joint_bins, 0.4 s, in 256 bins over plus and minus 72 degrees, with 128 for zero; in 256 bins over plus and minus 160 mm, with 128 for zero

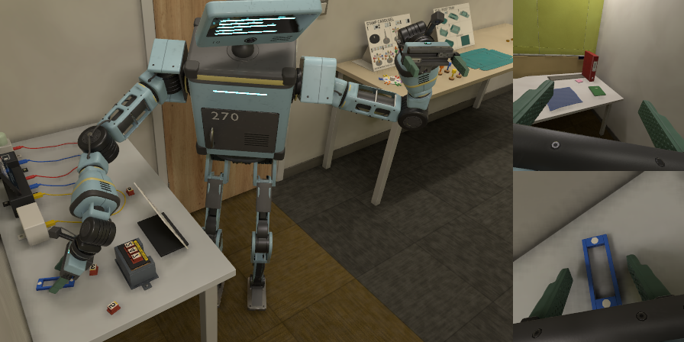R joints 83 35 -74 58 -149 85 105, 626 -464 26, 15 -62 -77, -97 -23 0, 71. L joints 42 76 47 125 -110 79 22, 393 499 612, 99 8 -7, 7 -100 -5, 110. Torso joints 444. Camera 1394 81 994, -81 -1 -58, -5 100 5

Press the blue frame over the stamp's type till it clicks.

128 128 126 126 129 126 128 165 128 128 128 128 128 128 128 255 129
